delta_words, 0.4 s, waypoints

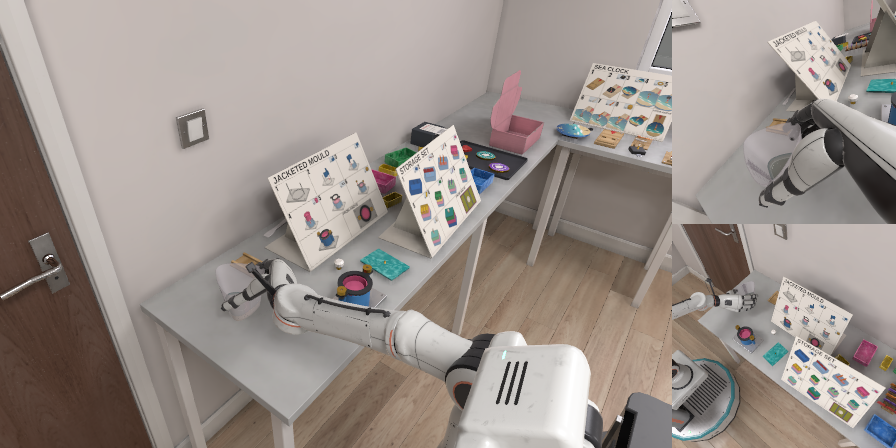R -228 796 890, -75 57 32, 39 0 92, 115, tips 21 -5 178, 29 138 179, 6 126 178, -17 129 173, -39 131 153. Base. Camera 879, 0 56 83, 100 -1 0

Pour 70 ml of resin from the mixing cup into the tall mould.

R up 8 tipaway 0 close 15t500521503i500491502m500491499r500499500l500500500
